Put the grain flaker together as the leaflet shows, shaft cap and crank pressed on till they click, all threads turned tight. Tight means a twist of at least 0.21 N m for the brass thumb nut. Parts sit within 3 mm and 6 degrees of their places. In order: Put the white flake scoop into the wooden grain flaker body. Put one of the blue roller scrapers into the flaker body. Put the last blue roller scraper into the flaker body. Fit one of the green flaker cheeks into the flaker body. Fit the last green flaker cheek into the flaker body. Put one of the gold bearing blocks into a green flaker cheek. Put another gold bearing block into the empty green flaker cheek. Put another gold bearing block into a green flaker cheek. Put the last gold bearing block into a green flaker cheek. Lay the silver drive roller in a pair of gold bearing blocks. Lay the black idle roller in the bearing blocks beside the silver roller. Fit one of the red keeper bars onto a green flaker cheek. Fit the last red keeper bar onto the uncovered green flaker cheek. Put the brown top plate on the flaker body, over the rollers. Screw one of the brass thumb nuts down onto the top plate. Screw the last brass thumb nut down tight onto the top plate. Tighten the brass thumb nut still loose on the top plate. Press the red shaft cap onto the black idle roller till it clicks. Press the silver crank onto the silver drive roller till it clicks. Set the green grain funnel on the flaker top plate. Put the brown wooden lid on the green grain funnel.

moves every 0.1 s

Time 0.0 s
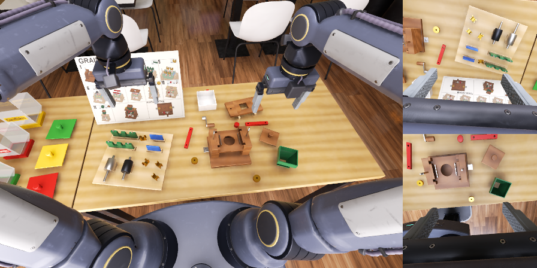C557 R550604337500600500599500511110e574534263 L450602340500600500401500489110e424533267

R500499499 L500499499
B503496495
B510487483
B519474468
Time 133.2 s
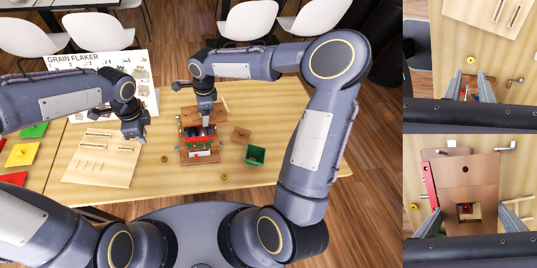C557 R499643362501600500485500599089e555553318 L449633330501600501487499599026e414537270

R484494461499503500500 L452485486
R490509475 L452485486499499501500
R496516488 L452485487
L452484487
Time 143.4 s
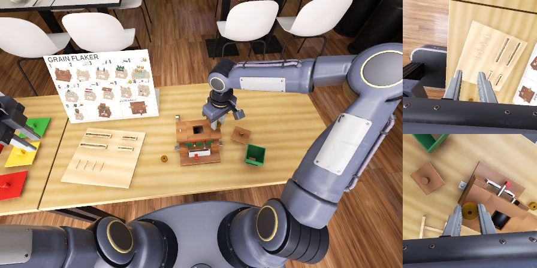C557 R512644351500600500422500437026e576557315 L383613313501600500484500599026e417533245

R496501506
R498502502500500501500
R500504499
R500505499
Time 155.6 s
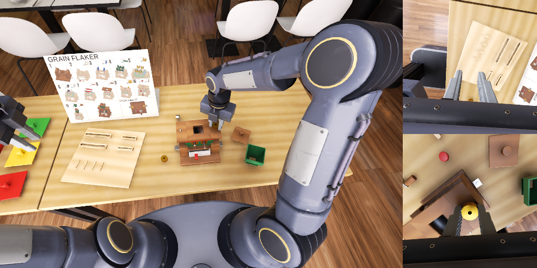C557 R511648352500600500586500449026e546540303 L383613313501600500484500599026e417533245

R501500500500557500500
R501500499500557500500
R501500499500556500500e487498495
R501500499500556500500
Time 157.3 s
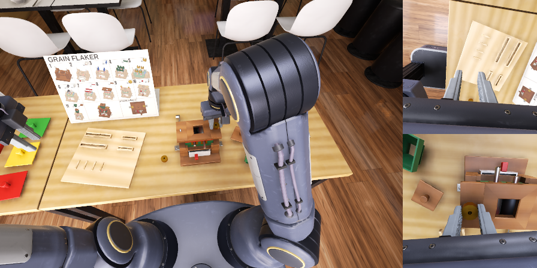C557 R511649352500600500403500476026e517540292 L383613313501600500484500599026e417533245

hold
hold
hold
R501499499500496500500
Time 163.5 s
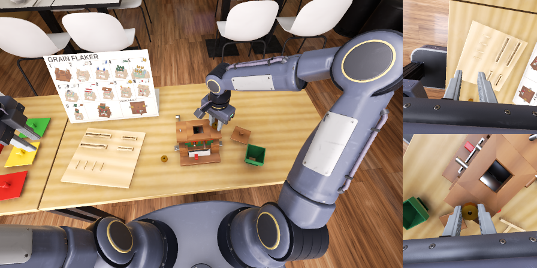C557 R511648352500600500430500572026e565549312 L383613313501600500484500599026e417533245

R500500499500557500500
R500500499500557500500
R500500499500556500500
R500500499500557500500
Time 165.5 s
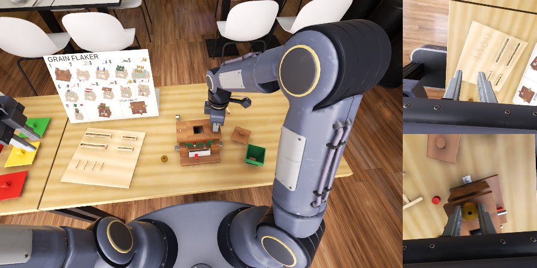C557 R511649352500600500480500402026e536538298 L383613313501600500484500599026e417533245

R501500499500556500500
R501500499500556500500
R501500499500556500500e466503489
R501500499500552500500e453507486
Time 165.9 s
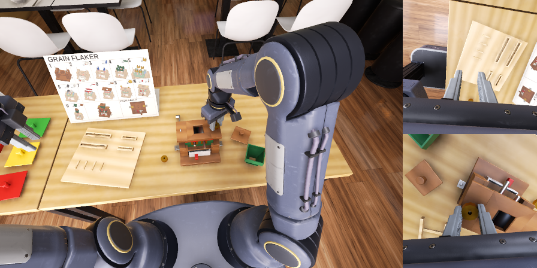C557 R511649352499600500415500447026e526538295 L383613313501600500484500599026e417533245

R501499499500534500500
hold
hold
R501499499500500500500
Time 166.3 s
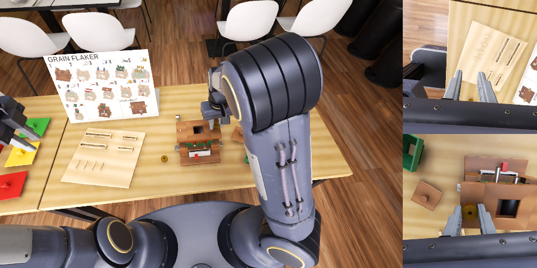C557 R511649352499600500403499475026e517540292 L383613313501600500484500599026e417533245

hold
R501499499500500500514 L503501500500499500520
L513509502500493500500
R501498499e495501499 L524519505500487501500
R501492499e492501494 L531525507500483501500
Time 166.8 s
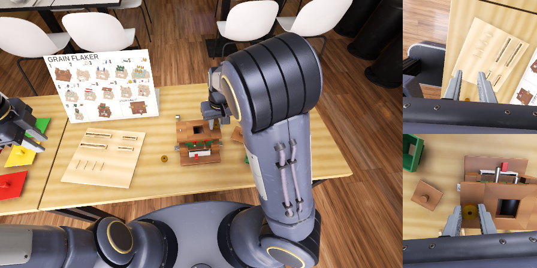C557 R511649352499600500403499476034e517540292 L387617314500600500475500597031e417534245

R502485499500499500500e492499490 L535527509500481500500
R510480498500496500500e500495488 L535528509500480500500
R521478495500492500500e513491488 L535528508500480500500
R535479492500488500500e527487489 L536529508500480500500
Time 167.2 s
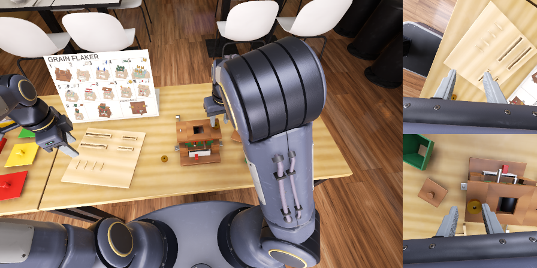C557 R515641352499600500405500470040e517538287 L402629318500600500449500586046e415534250

R545481490500485500500 L536528508500480500500
R549482489500483500500 L535527509501480500500
R550482489500482499500 L535528509501479500500
R549482489500482499500 L535528508500480500500
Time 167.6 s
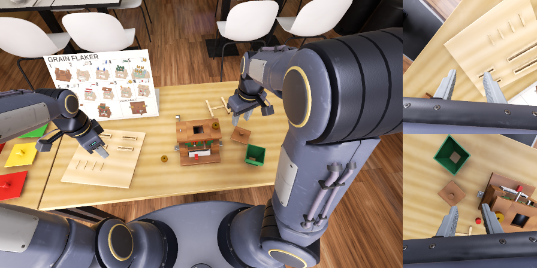C557 R534633348499600501414500448040e534532281 L416641322500600500426500567046e412536259

R548482490499482500500 L535528508500480499500
R549482490499482500500 L535528509500480499500
R548482490500483499500 L534528508500480500500
R549482489500482499500 L535529508501479500500
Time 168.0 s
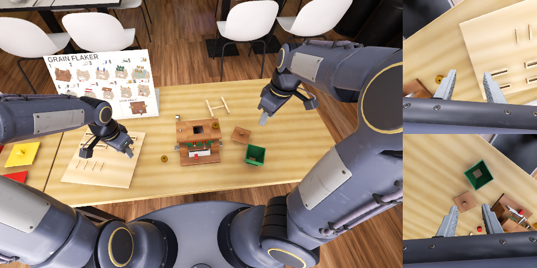C557 R554626344499600500431500428040e551530275 L430654326500600499410500544046e412539274

R549482489500482500500 L535529508501479500500
R549482489500482500500 L535528509500480500500
R548482489500483499500 L534528509500480500500
R546482490500483499500 L533528508501480500500
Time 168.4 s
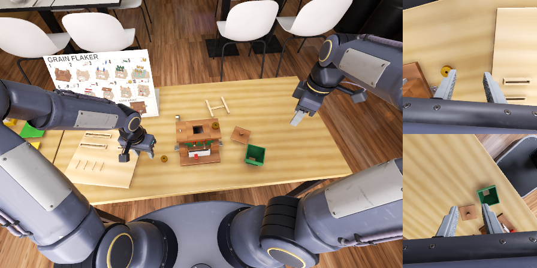C557 R574619340500600500452500413040e568532266 L445666330500600499401500516046e420544291

R544482490500484500500 L533528508501480500500
R537486491500487500500 L530524508500482500500
R526490493500490499500 L523519506500486500500
R514494496499494499500 L513511503501492499500
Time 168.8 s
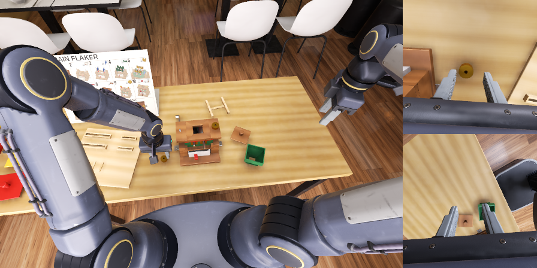C557 R590613336499600500470500405040e576534261 L457676333499600499400499491046e432550303

hold
hold
R498499498 L499499499500500500500
hold
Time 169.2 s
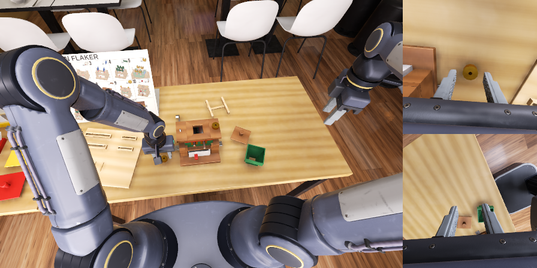C557 R592612336500600499471499404040e574534262 L458677333500600500401500488046e434550304

hold
hold
hold
R498499499 L499500499
L498500499
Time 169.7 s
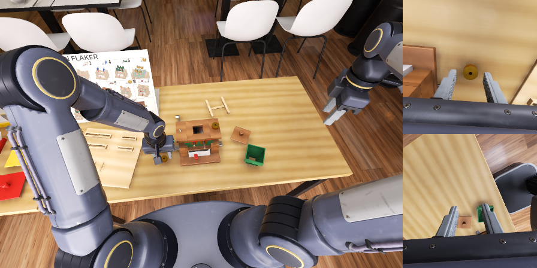C557 R591612336500600499471499404040e575534262 L458677333500600500401500488046e434550304

hold
hold
R499499498
hold
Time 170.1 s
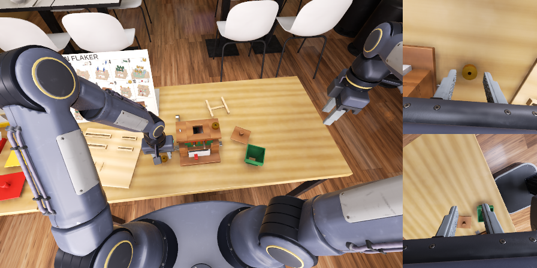C557 R591612336500600499471499404040e575534262 L458677333500600500401500488046e433550304

L499503499
R499499499 L500510500
L500513501
L500512501
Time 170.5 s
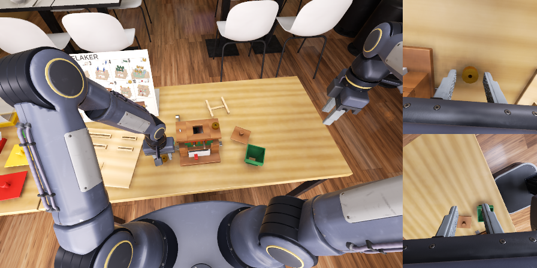C557 R591612336500600499471499404040e575534262 L458681334500600500401500488046e435552307

L499508499
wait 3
L500500499500500500460
L500500499500500500460
L499499499500500500460
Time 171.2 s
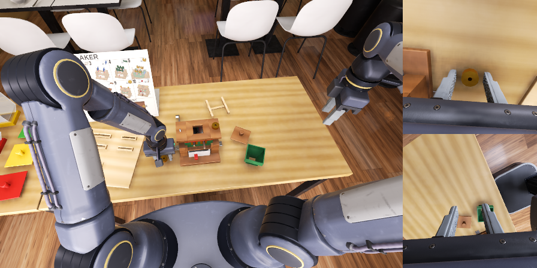C557 R591612336500600499471499404040e575534262 L458683333500600500401500488046e436554308

L499499499
hold
L500500499500500500470
hold
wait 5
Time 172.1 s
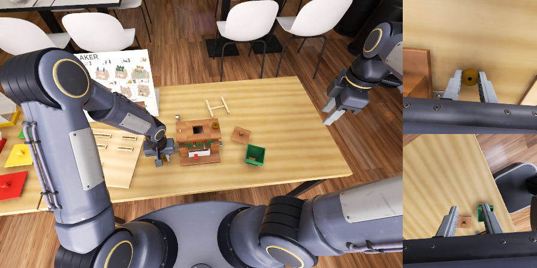C557 R591612336500600499471499404040e575534262 L458683334500600500401500488027e436554308

L500486499
L500470499
L499456500e479479471
L500451500e479479467
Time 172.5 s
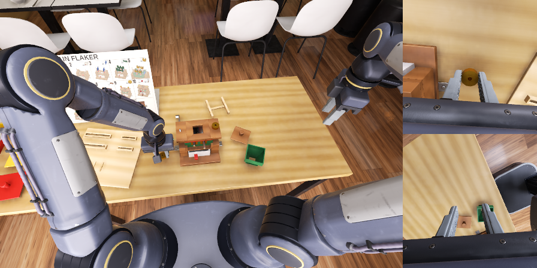C557 R591612336500600499471499404040e575534262 L458675333500600500401500488027e431548301

L502448502500498500500e485479466
L506450504500494500500
L512457508499489500500
L517468511499485500500
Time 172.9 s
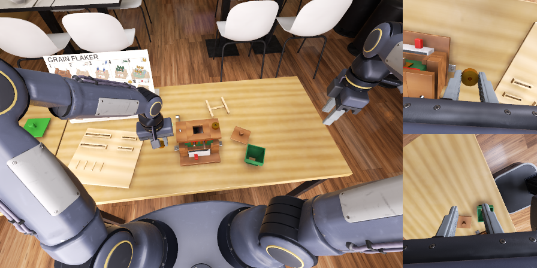C557 R591612336500600499471499404040e575534262 L460652336500600500402500480027e428540289

L519478513500483500500
L519485514500483500500
L519490514500483500500
L519492513500482500500
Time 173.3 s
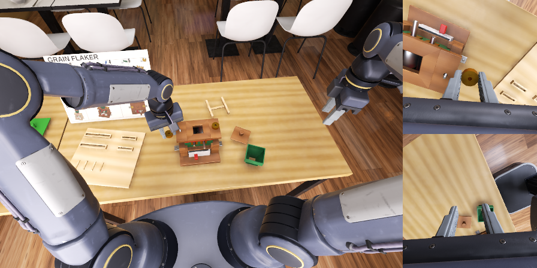C557 R591612336500600499471499404040e575534262 L469645342500600499410499456027e433540290

L517497511500484500500
L514501510500484500500
L507502505501471500500
L502500501501455500500
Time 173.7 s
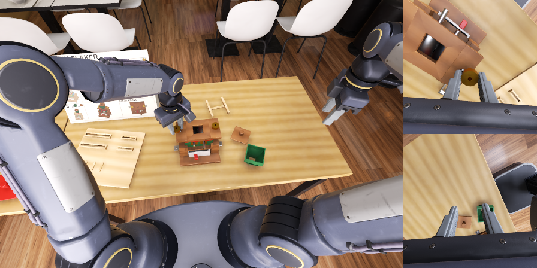C557 R591612336500600499471499404040e575534262 L474645346500600499422499437027e439541293

L500499499501447500500
L499499499500445500500
L499499499500445500500
L499499499500445501500
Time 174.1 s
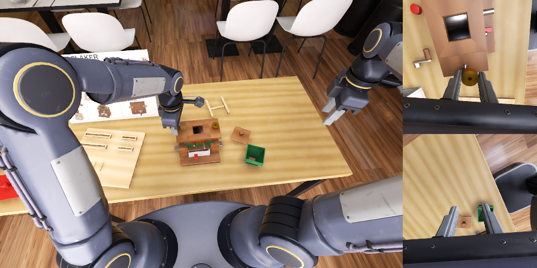C557 R591612336500600499471499404040e575534262 L474645346500600499496499400027e445539290

L500500499500445501500
L500499499500449500500
L499499499500468500500
L499499499500488500500
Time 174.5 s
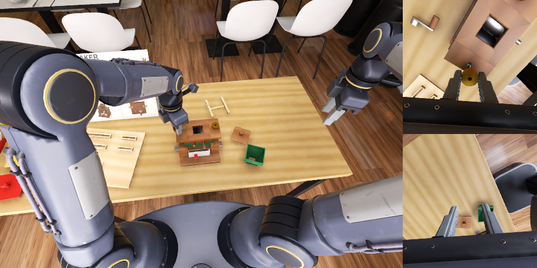C557 R591612336500600499471499404040e575534262 L474645346500600499559499420027e452539288

L499500499
hold
hold
hold
L503499504501500500500
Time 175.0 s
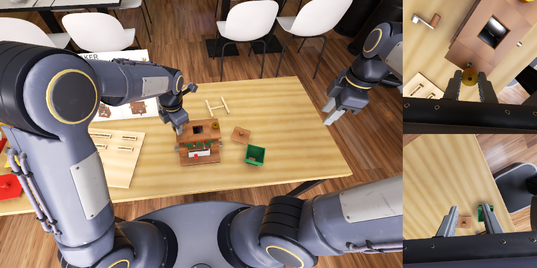C557 R591612336500600499471499404040e575534262 L475645346500600499561499421027e452539288

L507499508
L506501506501500499500
L502503501
L499504499
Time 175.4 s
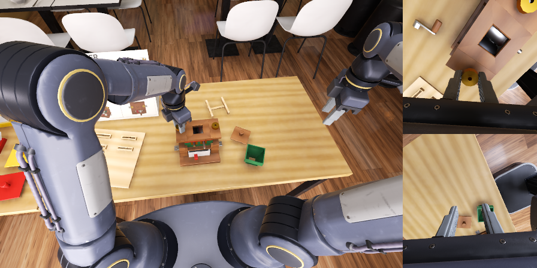C557 R591612336500600499471499404040e575534262 L477646348501600500561499421027e453540290

L499505499
L499506499
L499506498e499502504
Le498502502
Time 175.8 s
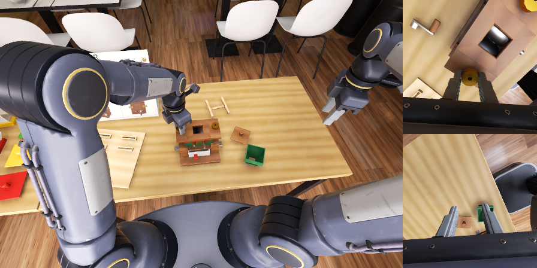C557 R591612336500600499471499404040e575534262 L477648348501600500561499421027e454540291

L499501499
hold
hold
L499501499501522500500
